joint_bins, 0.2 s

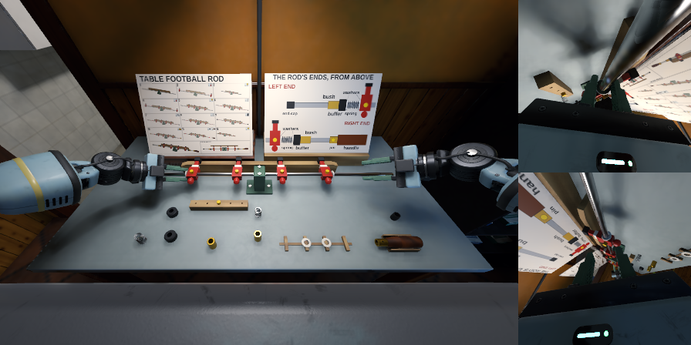R joints 90 78 -93 99 -45 40 69, 492 -341 1041, 43 70 -57, -80 1 -60, 38. L joints 96 62 -111 92 -31 27 57, 537 271 975, 42 -71 -56, 80 0 60, 25. Torso joints 504. Base. Head 0 46. Camera 111 0 1430, 69 0 -72, 0 -100 0

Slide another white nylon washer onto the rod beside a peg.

128 128 128 128 128 128 128 88 128 128 128 129 127 127 129 0 128 128 128 128 128 128
